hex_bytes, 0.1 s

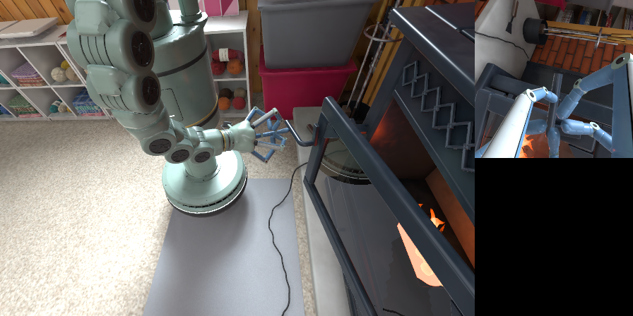R 107 473 493, 86 30 42, 49 -69 -53, 9, tips 0 0 191, 15 -5 133, 9 13 133, -9 13 133, -15 -5 133. Camera 1130, -7 77 64, 100 10 0

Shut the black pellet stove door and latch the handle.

8208408F07C47E1814F39800800800800800800800800800800800800800800800
